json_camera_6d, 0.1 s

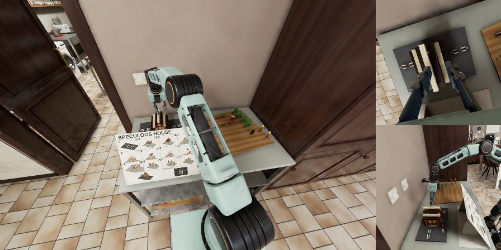R -184 -95 869, -2 57 82, 99 -10 9, 38. Base. Camera 743, 0 -72 -70
{"arm": {"position": [-0.184, -0.095, 0.869], "rotation": [-0.136, -0.815, 0.564, 0.991, -0.102, 0.093], "gripper": 0.038}, "base": [0.000, 0.000, 0.000]}

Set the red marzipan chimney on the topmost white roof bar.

{"arm": {"position": [-0.130, -0.099, 0.879], "rotation": [-0.066, -0.840, 0.539, 0.998, -0.049, 0.046], "gripper": 0.046}, "base": [0.000, 0.000, 0.000]}
